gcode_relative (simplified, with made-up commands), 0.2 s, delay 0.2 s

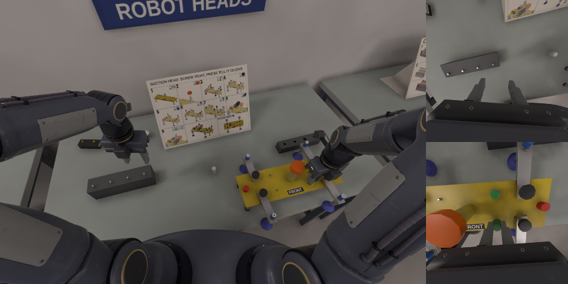R 355 -344 967, 0 0 -100, 30 -95 0, 17. L 358 251 1066, 0 0 -100, 0 -100 0, 51. Base. Head 1 54. Camera 46 2 1596, 59 2 -81, 3 -100 0

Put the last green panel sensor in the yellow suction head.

T1 G91 G1 X-0.1 Y0.2 Z-4.9 A0.0 B0.0 C0.0 S0.5
